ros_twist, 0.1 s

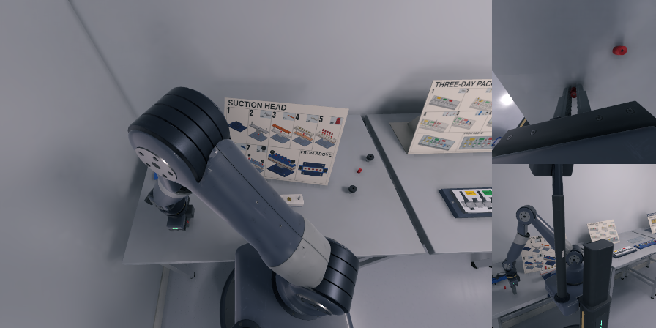R 265 354 15, 0 0 -100, 100 0 0, 13. Base. Head -2 56. Camera 11 153 744, 56 -2 -83, -3 -100 0

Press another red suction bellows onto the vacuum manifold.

twist: {linear: {x: 0.000, y: 0.000, z: 0.000}, angular: {x: 0.00, y: 0.00, z: 0.00}}
gripper: {position: 0.000}
cmd_vel: {linear: {x: 0.000, y: 0.000}, angular: {z: 0.00}}
head: {pan: 0.00, tilt: 0.00}
